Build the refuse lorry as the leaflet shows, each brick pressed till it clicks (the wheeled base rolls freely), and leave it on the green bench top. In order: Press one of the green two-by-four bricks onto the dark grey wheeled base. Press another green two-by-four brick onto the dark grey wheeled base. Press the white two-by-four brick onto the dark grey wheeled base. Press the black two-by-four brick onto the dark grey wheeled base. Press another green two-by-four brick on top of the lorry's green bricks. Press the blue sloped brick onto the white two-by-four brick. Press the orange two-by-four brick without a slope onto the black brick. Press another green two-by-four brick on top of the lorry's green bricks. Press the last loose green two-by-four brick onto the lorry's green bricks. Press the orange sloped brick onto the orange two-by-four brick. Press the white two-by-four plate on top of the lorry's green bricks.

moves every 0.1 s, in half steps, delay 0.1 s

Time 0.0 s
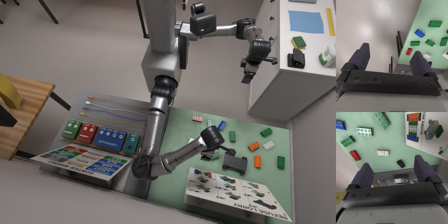C565 R534723303500600500475500403094e464711279 L592706398500600500475500403094e601696471

hold
R500498500
R500496500
R500492500e500492500 L500502500e501498503
R500486500e500486500 Le501494503
R500480500e500480500 Le503492503
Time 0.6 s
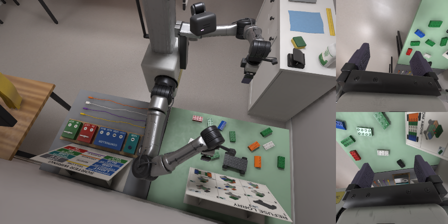C565 R534721303500600500475500403094e464709279 L592706398500600500475500403094e601695471

R500478500
R500474500e500474500 Le503490505
R500472500e500472500 Le503490505
R500464500e500462500 Le504482508
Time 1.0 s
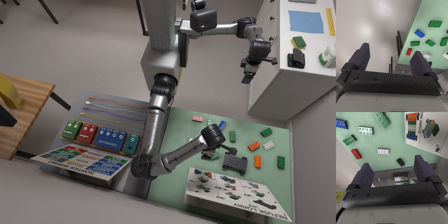C565 R534716303500600501475500403094e464704279 L592706398500600500475500403094e602693472

R500462500e500462500 Le503486505
R500460500e500460500 Le503488505
R500458500e500458500 Le503488505
R500454500e500454500 Le502482507
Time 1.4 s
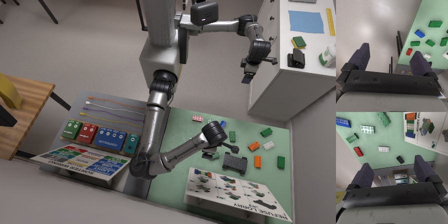C565 R534708303500600501475500403094e464696279 L592706398500600500475500403094e602690473

R500454500e500456500 Le502482507
R500454500e500454500 L500502500e499482508
R500452500e500452500 Le500482506
R500454500e500452500 Le500482506
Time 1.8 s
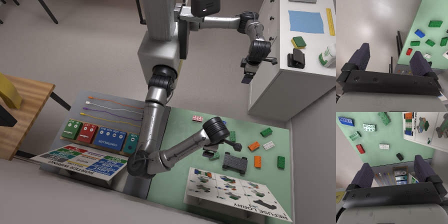C565 R534699303500600500475500403094e464686279 L592706397500600500475500403094e602687474

R500454500e500454500 Le500482506
R500458500e500458500 Le498484506
R500456500e500458500 Le498484506
R500458500e500458500 Le498482506
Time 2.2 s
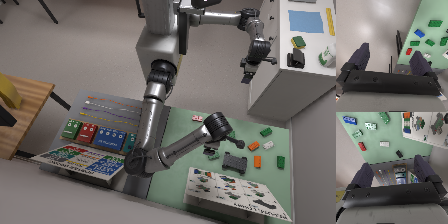C565 R534690303500600501475500403094e464677279 L592706398500600500475500403094e602683475

R500460500e500460500 Le498480506
R500462500e500462500 Le498480506
R500464500e500464500 Le498482506
R500468500e500468500 L500498500e498484506
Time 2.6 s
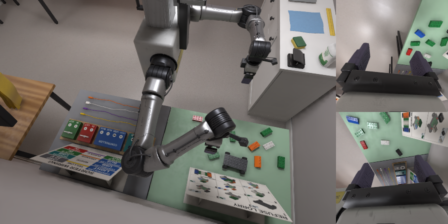C565 R534681303500600500475500403094e464669279 L592707398500600500475500403094e602679477

R500474500e500472500 Le497488503
R500476500
R500480500e500482500 L500498500e499492502
R500484500e500486500 Le499492502
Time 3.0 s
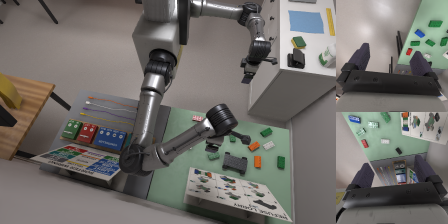C565 R534676303500600500475500403094e464664279 L592707398500600500475500403094e602677477

R500488500
hold
hold
hold
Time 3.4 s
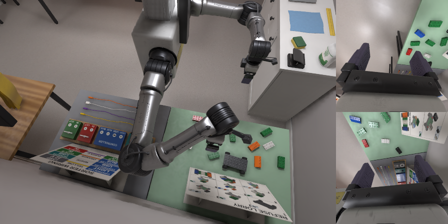C565 R534674303500600500475500403094e464663279 L592706398500600500475500403094e601677477

hold
B500500498
B500500493
B500500485
B500500477
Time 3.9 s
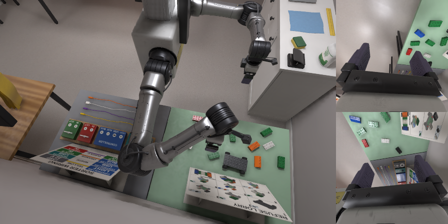C565 R532674302500600500474500404094e461663280 L592706396500600500474500403094e602677475

B500500470
B500500464
B500500457
B501500450
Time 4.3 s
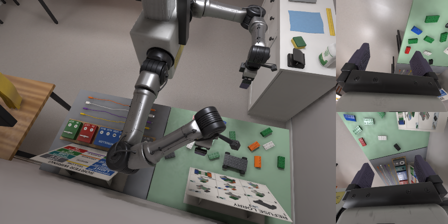C565 R520674298500600500465500406094e446663283 L588706387500600500466500406094e606677463

B501500444
B500500439
B500500434
B500500429
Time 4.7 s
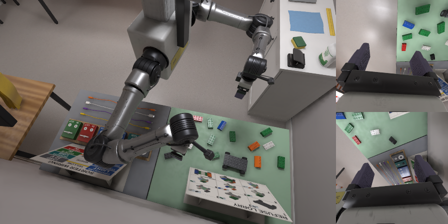C565 R499674294500600500450501413094e422663292 L580706371500600500451500413094e610676442

B501500424
B501500420
B501501417
B500501415
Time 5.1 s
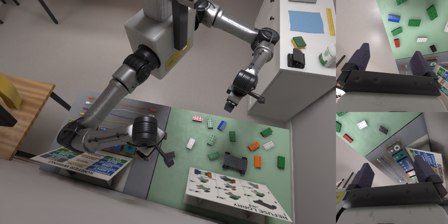C565 R469674294500600500433501426094e392663309 L565706351500600500433500426094e610676414

B500500412
B501500411
B501500410
B500501410
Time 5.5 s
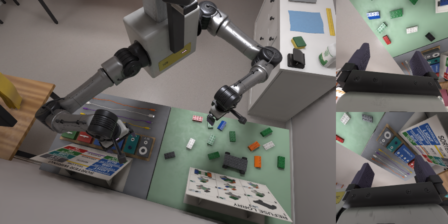C565 R440674301501600500418501442094e371663329 L546706336500600500419500442094e604677391

B500501410
B501500411
B501500412
B500501415
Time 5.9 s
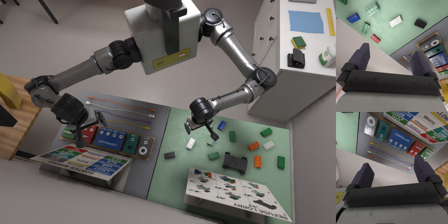C565 R405674320501600500405501468094e345663370 L517706323500600500405500467094e586676355

B500501418
B500500421
B500500425
B500500429
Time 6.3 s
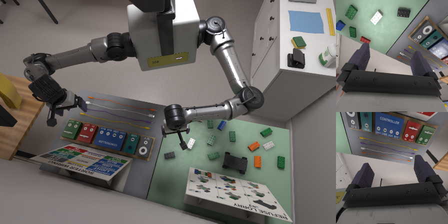C565 R382674341501600500400501491094e336663403 L491706319500600500400500490094e567676335

B500501434
B500501439
B501500445
B501500451
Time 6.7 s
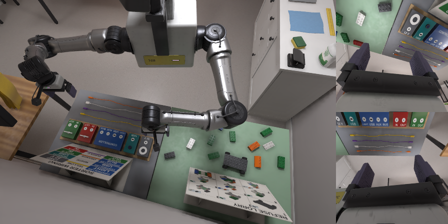C565 R368674362501600500400501509094e333663430 L471706320500600500400500509094e549676322

B500500458
B499500464
B500500471
B500500479
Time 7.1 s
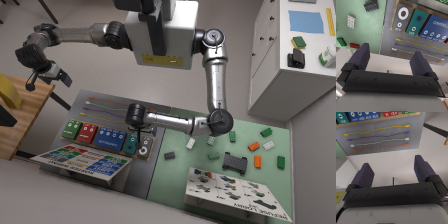C565 R360674376501600500402501521094e334663446 L458706323500600500402500520094e537676316

B500500486
hold
hold
hold
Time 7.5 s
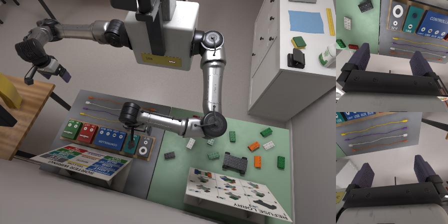C565 R358674381500600500403500524094e334663450 L454706323500600500403500523094e534676315

hold
hold
hold
E509500
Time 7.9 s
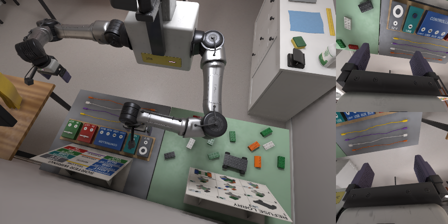C565 R359674380500600500403500524094e334663450 L454706323500600500403500523094e534676315

E528499
E556499
E586498
E614498
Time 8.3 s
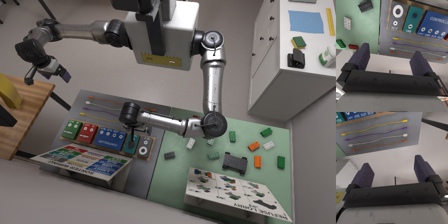C565 R359674380500600500403500524094e334663450 L454706323500600500403500523094e534677315

E639497
E658496
E671496
E677496
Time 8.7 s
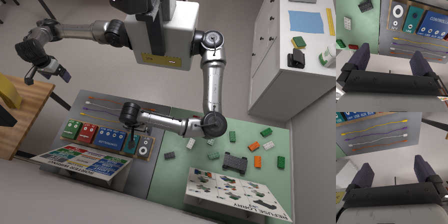C565 R359674380500600500403500524094e334663450 L454706323500600500403500523094e534676315

E676496
E669496
E655497
E635497
